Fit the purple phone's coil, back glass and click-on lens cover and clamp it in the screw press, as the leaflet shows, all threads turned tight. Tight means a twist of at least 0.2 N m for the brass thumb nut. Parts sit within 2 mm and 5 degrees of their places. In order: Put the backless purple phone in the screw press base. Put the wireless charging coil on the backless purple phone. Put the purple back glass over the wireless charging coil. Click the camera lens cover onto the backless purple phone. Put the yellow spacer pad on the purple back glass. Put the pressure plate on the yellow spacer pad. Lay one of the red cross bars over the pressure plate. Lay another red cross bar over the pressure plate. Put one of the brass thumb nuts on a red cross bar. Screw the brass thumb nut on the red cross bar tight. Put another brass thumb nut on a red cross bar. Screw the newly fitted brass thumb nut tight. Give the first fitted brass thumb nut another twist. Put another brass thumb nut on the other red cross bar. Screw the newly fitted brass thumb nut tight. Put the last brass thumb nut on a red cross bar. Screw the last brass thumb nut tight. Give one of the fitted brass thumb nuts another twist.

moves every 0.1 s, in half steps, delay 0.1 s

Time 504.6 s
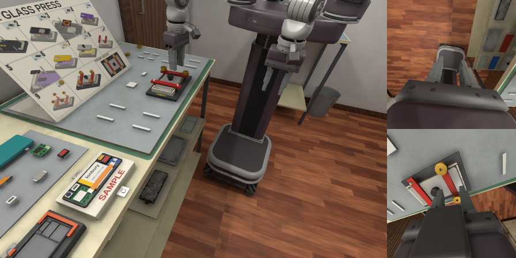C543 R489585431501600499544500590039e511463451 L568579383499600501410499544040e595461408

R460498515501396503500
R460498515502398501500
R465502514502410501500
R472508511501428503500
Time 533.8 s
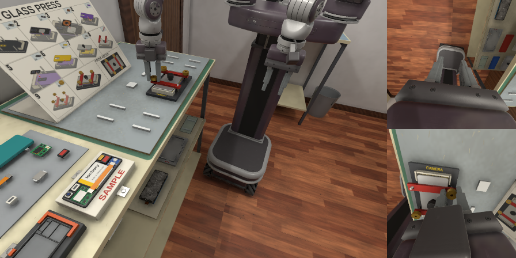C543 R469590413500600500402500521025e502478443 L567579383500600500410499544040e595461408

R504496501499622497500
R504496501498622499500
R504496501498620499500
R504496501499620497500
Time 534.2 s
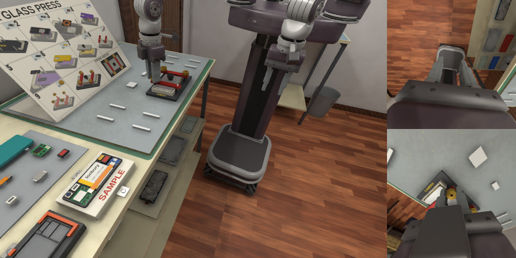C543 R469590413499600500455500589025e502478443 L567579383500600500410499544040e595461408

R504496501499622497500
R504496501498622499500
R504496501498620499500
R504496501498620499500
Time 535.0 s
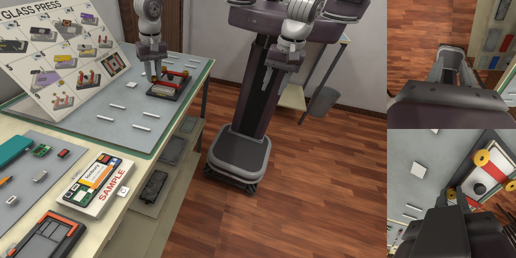C543 R469590413500600500597500524025e502478443 L567579383500600500410499544040e595461408

R504496501500620500500
R504496501498614499500
R504496501498572499500
R504496501500526500500
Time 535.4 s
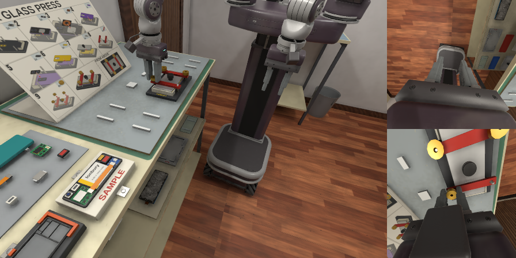C543 R469590413500600500589500454025e502478443 L567579383500600500410499544040e595461408

hold
hold
R504496501500450500511
R504496501500400500500
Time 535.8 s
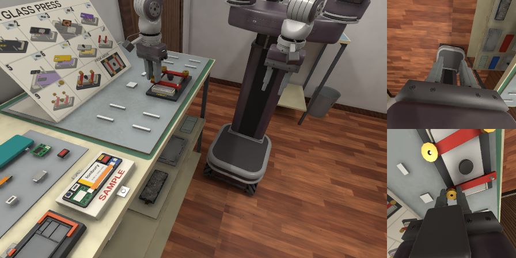C543 R470590413500600500593500462036e502478443 L567579383500600500410499544040e595461408

R502496501501380503500
R502498501501380503500
R502498501502380501500
R502498501500380500500
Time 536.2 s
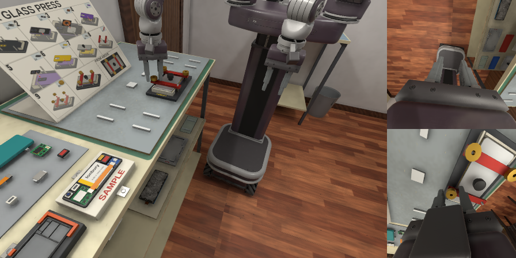C543 R470590413500600500593500538036e502478443 L568579383499600500410499544040e595461408

R502498501500378500500
R502498501502378501500
R502496501502378501500
R502496501500380500500
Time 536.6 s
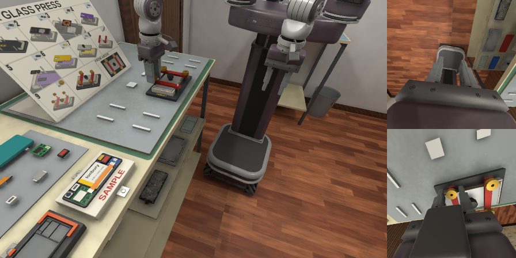C543 R470590413500600500517500599036e502478443 L568579383500600500410499544040e595461408

R504498501500380500500
R504498501501380503500
R502498501501380503500
R502498501502380501500
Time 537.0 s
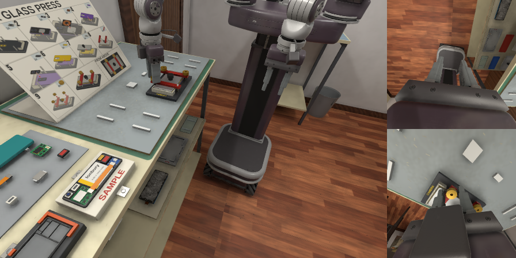C543 R470590413500600500442500582036e502478443 L567579383500600500410499544040e595461408

R502498501502378501500
R502496501500378500500
R504496501500380500500
R504498501501378503500
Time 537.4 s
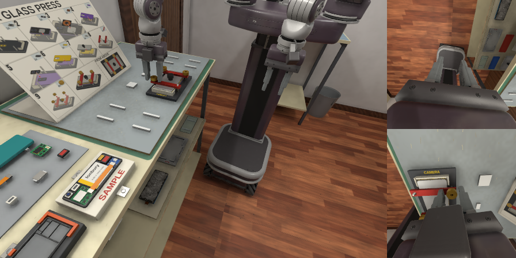C543 R470590413500600500400500495036e502478443 L567579383500600500410499544040e595461408

R502498501501378503500
R502498501502380501500
R502498501500380500500
R502498501500378500500
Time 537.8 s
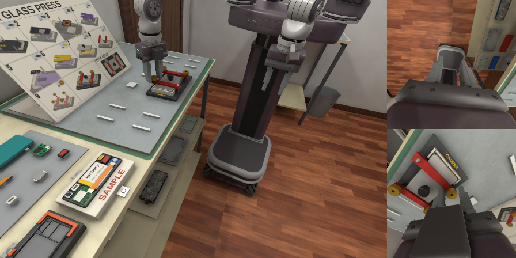C543 R470590413500600500441500419036e502478443 L568579383499600500410499544040e595461408

R502496501499378502500
R504496501501396503485
R504498501500480500500
R502498501500570500500
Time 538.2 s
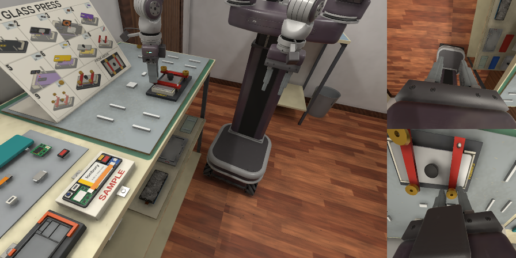C543 R470590413500600500503500400025e502478443 L567579383500600500410499544040e595461408

R502498501500612500500
R502498501498620499500
R502498501498622499500
R504498501498622499500
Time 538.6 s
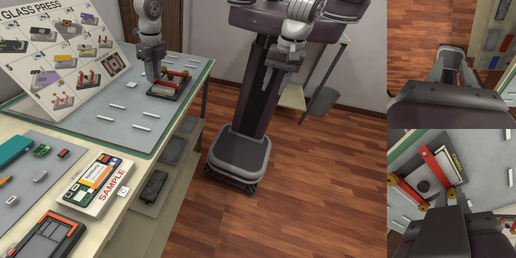C543 R469590413500600500423500436025e502478443 L568579383500600500410499544040e595461408

R504498501500622500500
R504498501500622500500
R504498501498620499500
R504498501498620499500
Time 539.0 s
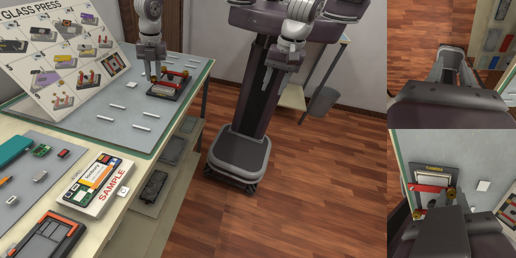C543 R469590413500600500400500510025e502478443 L567579383500600500410499544040e595461408

R504498501498622499500
R504498501499620497500
R504498501499622497500
R504498501498622499500
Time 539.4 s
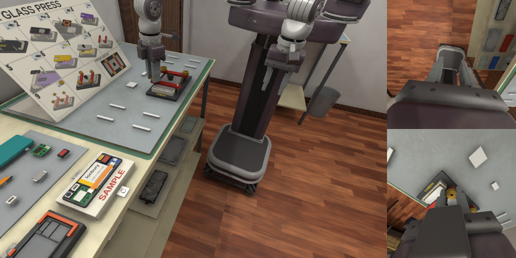C543 R469590413500600501455500589025e502478443 L567579383500600500410499544040e595461408

R504498501498622499500
R504498501498620499500
R504498501498620499500
R504498501498622499500
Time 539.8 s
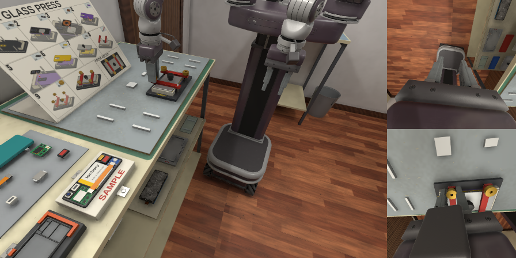C543 R469590413500600501542499591025e502478443 L567579383500600500410499544040e595461408

R504498500498620499500
R504496500498622499500
R504496500497622501500
R504496500497622501500
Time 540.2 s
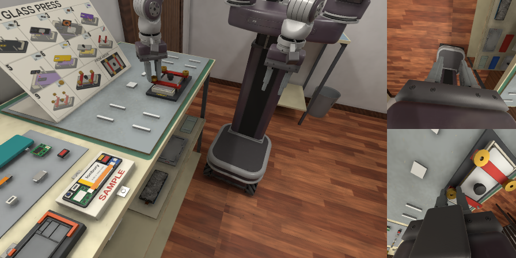C543 R469590413500600501597500524025e502478443 L567579383500600500410499544040e595461408

R504496500497620501500
R504496501498614499500
R504496501498572499500
hold
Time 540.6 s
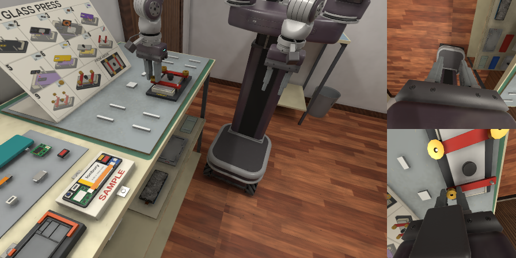C543 R469590413500600500589500454025e502478443 L567579383500600500410499544040e595461408

R502496501500504500500
hold
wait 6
R502494501500500500511
hold
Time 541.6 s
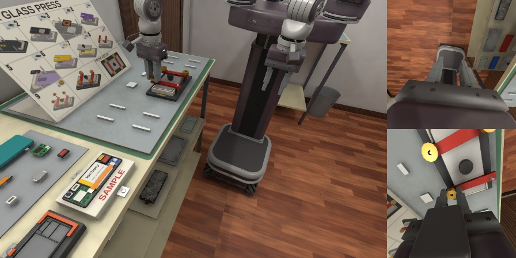C543 R469590413500600500587500450025e502478443 L568579383500600500410499544040e595461408

hold
R504498501
R504494501
R504486501
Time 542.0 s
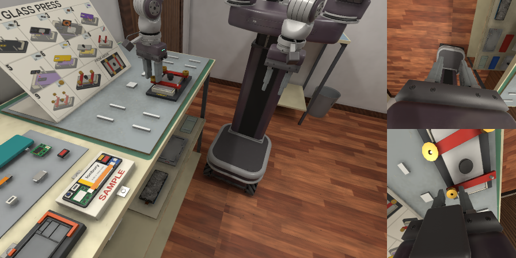C543 R469590413500600500587500450036e502478443 L568579383499600500410499544040e595461408

R502476507500496500500
R498466516500492500500
R490462537500482500500
R482470564500466500500
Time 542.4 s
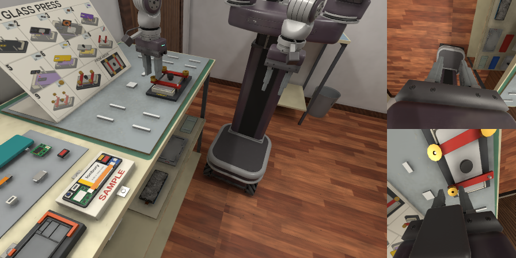C543 R469585414500600500588500452036e503475445 L567579383500600501410499544040e595461408

R471482592500452500500
R464494611502442501500
R459502624502436501500
R458504627502434501500
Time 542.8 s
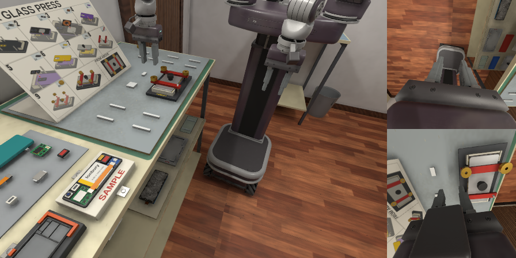C543 R462582435500600500599500489036e498469460 L568579383499600501410499544040e595461408

R458504627501434503500
R460504628504434501500
R462504629504432501503
R460504626502432501500
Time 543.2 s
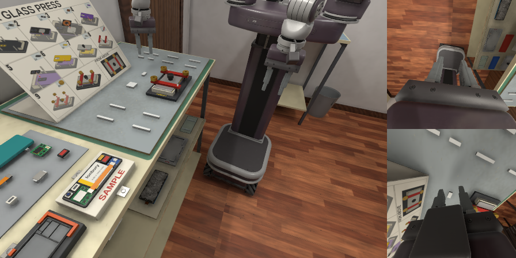C543 R453583462500600500593500537036e492469475 L568579383499600501410499544040e595461408

R458504627502434501500
R458504627504434501500
R460504626504434501500
R460504626504434501500
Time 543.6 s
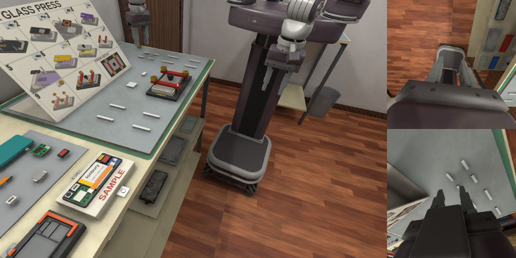C543 R445584485500600499569500573039e488472487 L567579383499600500410499544040e595461408

R461506618502438501500
R467512603502446501500
R476516579504460501500
R485518550503474503500
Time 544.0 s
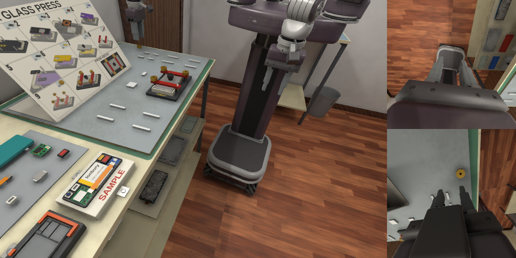C543 R436587511501600499526501596039e484480503 L567579383499600500410499544040e595461408

R494518526502486501500
R498512510
R501506503
R500502500
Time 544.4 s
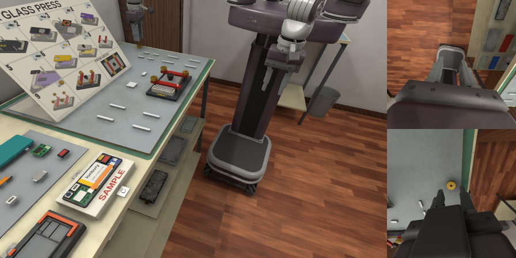C543 R434590516501600500517500598039e483484505 L568579383499600500410499544040e595461408

hold
R502498501
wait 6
R504498501
hold
hold
hold
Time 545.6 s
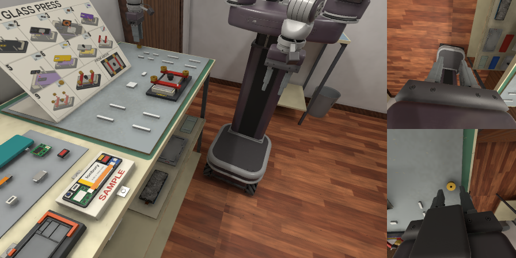C543 R434591516500600500518500598039e483484505 L568579383500600500410499544040e595461408

R502504501
R502510501499500502500
R502520501
R502526501
R502532501
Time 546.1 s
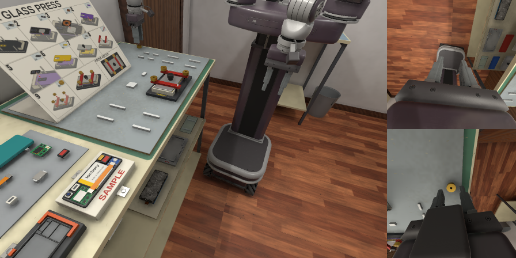C543 R434593516500600500518500598039e482486506 L568579383499600500410499544040e595461408

R502530501
R503526499
R503518499
R502510501
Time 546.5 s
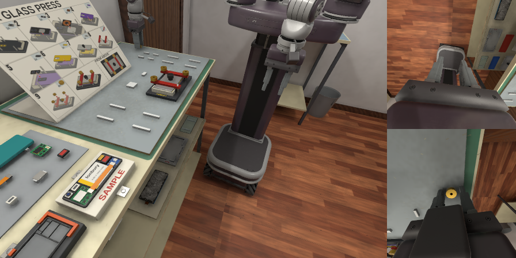C543 R434601516500600500518500598039e481492506 L567579383500600500410499544040e595461408

hold
R502504501
hold
R502504501500500500461
